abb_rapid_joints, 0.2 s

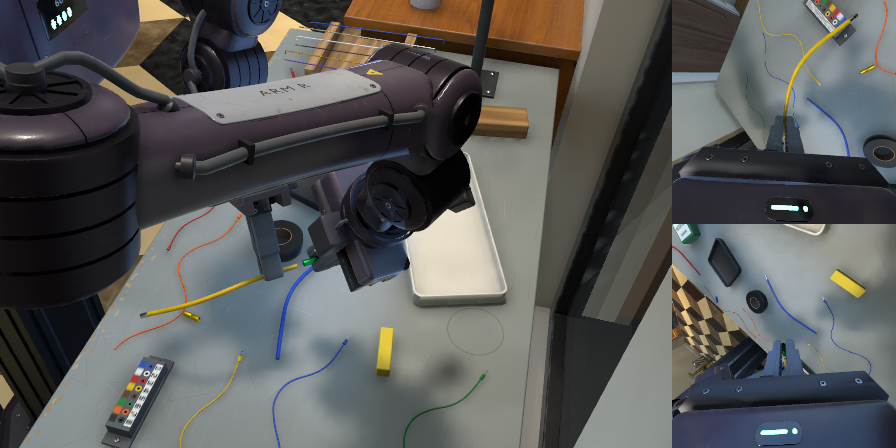R joints 98 28 -111 93 -71 37 112, 399 -67 148, -47 24 -85, 56 -67 -50, 6. L joints 106 9 -115 123 -47 -25 58, 350 -96 148, 31 -39 -86, -56 66 -50, 4. Torso joints 716. Base. Camera 545 -538 699, -19 67 -71, 96 27 0
T_ROB_R: MoveAbsJ [97.6,27.7,-110.8,92.8,-71.1,37.5,112.2], vmax, fine, tool0;
T_ROB_R: g_MoveTo 6.1;
T_ROB_L: MoveAbsJ [105.6,8.7,-114.5,123.5,-47.2,-24.8,58.2], vmax, fine, tool0;
T_ROB_L: g_MoveTo 3.7;
Set_torso [716.1];
Set_base [0.0,0.0,0.0];

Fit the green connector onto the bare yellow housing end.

T_ROB_R: MoveAbsJ [97.5,28.3,-110.6,93.6,-71.1,37.2,112.5], vmax, fine, tool0;
T_ROB_R: g_MoveTo 0.4;
T_ROB_L: MoveAbsJ [105.4,9.6,-114.7,123.6,-46.1,-24.5,56.8], vmax, fine, tool0;
T_ROB_L: g_MoveTo 0.3;
Set_base [0.0,0.1,0.0];
